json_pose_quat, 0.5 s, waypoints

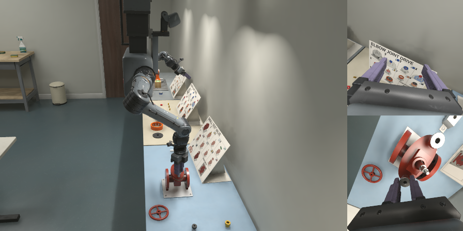R 226 -501 968, 0 0 -100, 68 73 0, 27. L 393 546 1209, 72 26 -64, 34 -94 0, 94. Base. Camera 71 -1687 1856, 9 90 -42, 100 -8 3
{"right": {"position": [0.226, -0.501, 0.968], "rotation": [0.002, -0.368, -0.930, -0.001], "gripper": 0.027}, "left": {"position": [0.393, 0.546, 1.209], "rotation": [0.072, -0.892, -0.158, -0.418], "gripper": 0.094}, "base": [0.000, 0.000, 0.000]}

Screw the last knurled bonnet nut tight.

{"right": {"rotation": [0.002, -0.490, -0.872, -0.001], "gripper": 0.042}, "left": {"position": [0.393, 0.545, 1.209]}}
